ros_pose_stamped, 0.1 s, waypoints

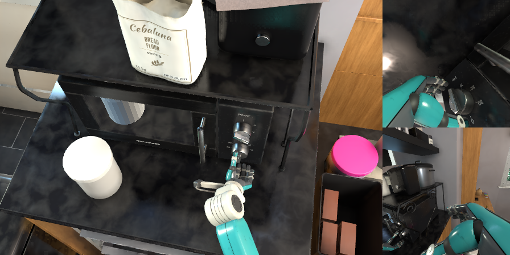R 340 -49 376, 2 84 -54, 100 2 8, 63, tips 10 -8 81, 14 69 82, 3 70 83, -8 70 80, -19 69 68. L 406 334 45, 100 0 0, 0 24 97, 55, tips 10 1 82, 14 -63 83, 2 -63 83, -8 -64 80, -19 -63 70. Camera 29 315 874, 47 15 -87, 21 -98 -6
right_pose: {position: {x: 0.3403, y: -0.0489, z: 0.3763}, orientation: {x: -0.601, y: -0.639, z: -0.358, w: 0.319}}
right_gripper: {position: 0.0634}
right_thumb: {thumb_x: 0.0098, thumb_y: -0.0076, thumb_z: 0.0813}
right_index: {index_x: 0.0139, index_y: 0.0694, index_z: 0.0821}
right_middle: {middle_x: 0.0026, middle_y: 0.0698, middle_z: 0.0827}
right_ring: {ring_x: -0.0083, ring_y: 0.0701, ring_z: 0.0803}
right_little: {little_x: -0.0186, little_y: 0.0686, little_z: 0.0676}
left_pose: {position: {x: 0.4064, y: 0.3335, z: 0.0454}, orientation: {x: 0.436, y: 0.558, z: 0.435, w: 0.556}}
left_gripper: {position: 0.0546}
left_thumb: {thumb_x: 0.0101, thumb_y: 0.0012, thumb_z: 0.0823}
left_index: {index_x: 0.0138, index_y: -0.0631, index_z: 0.0830}
left_middle: {middle_x: 0.0023, middle_y: -0.0634, middle_z: 0.0831}
left_ring: {ring_x: -0.0084, ring_y: -0.0635, ring_z: 0.0803}
left_little: {little_x: -0.0187, little_y: -0.0634, little_z: 0.0703}

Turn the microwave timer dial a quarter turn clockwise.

right_pose: {position: {x: 0.3403, y: -0.0489, z: 0.3763}, orientation: {x: -0.601, y: -0.640, z: -0.359, w: 0.319}}
left_pose: {position: {x: 0.4141, y: 0.3339, z: 0.0452}, orientation: {x: 0.398, y: 0.586, z: 0.397, w: 0.583}}
left_thumb: {thumb_x: 0.0099, thumb_y: 0.0017, thumb_z: 0.0823}
left_index: {index_x: 0.0138, index_y: -0.0630, index_z: 0.0830}
left_middle: {middle_x: 0.0023, middle_y: -0.0638, middle_z: 0.0830}
left_ring: {ring_x: -0.0084, ring_y: -0.0637, ring_z: 0.0803}
left_little: {little_x: -0.0188, little_y: -0.0641, little_z: 0.0701}
